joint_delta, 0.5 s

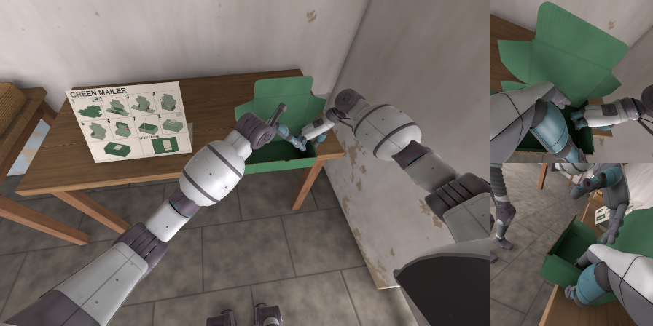R joints 43 45 -36 74 87 -79 -80, 651 -373 28, -1 -5 -100, 5 100 -5, 5, tips 22 50 152, 30 75 153, 6 76 151. L joints 40 7 -50 99 24 -65 90, 617 -265 153, -11 -79 -60, -92 -14 36, 119, tips 21 14 152, 30 -129 154, 6 -130 154. Torso joints 555. Base. Camera 119 -11 744, 57 -8 -82, -14 -99 0

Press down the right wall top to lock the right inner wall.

R500500500500500500500495t501510497i500493498m500498500 L555412453369469546533500t500500501i501499500m500500500 B500500500
